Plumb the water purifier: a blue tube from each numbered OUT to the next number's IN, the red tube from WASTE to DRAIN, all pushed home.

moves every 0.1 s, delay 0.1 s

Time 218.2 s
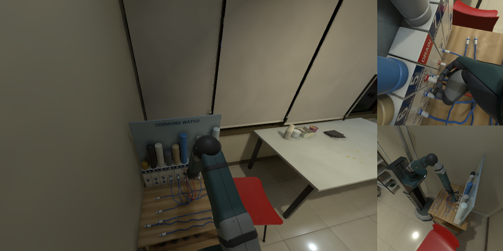C532 R492711405433560543570570513000t518538606i520553607m506545562e516582340

R495496521
R496496519
R498498510
R500501501
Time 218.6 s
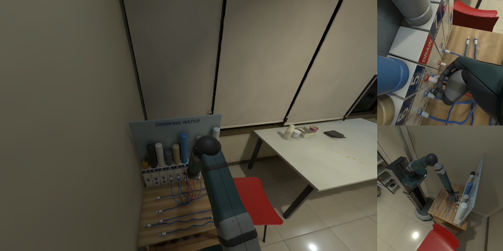C532 R493711406433560543571570512000t517538606i519553607m506545562e517582341

R500501500
R499501500
hold
R498499501
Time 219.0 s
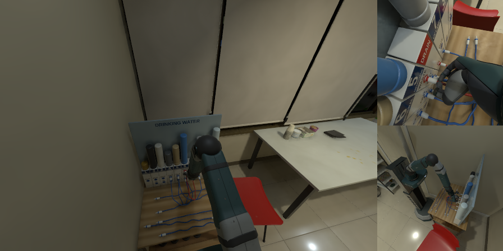C532 R493712404432559544570570513000t517538606i519553608m506545562e517581339

hold
Rt502509495i502492495m500499503
Rt501499498i500503498m500498507
Rt500491501i499511500m500500508
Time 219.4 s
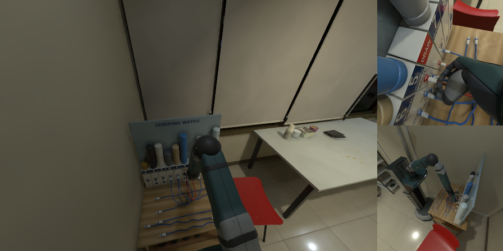C532 R493712404432560543570570513000t518538606i520553608m506545563e517581339

R500500502500500500500t499490500i497513500m500500509
Rt499490501i497511501
R500500499t499496500i498504500
Rt500499500
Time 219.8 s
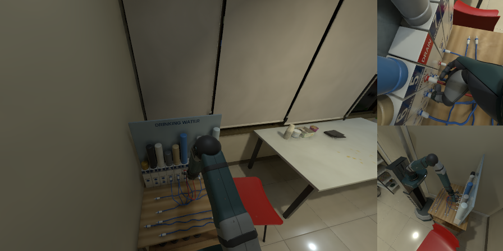C532 R492712404432560543570570513011t518529606i518565607m507544573e517581339

Rt500501500i500499500m500500501
hold
R500499500
R502496498m499500501
R504491496
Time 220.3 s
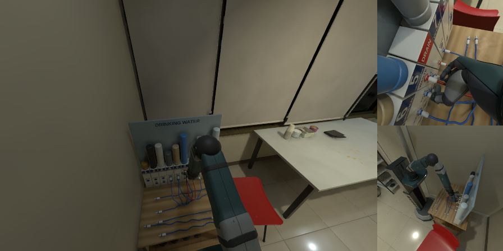C532 R492711404432560543570570513011t517528606i517566608m507544574e517581339

R506484493
R507477491501497498500
R508469494504489494500
R509468498506480489500m501500499
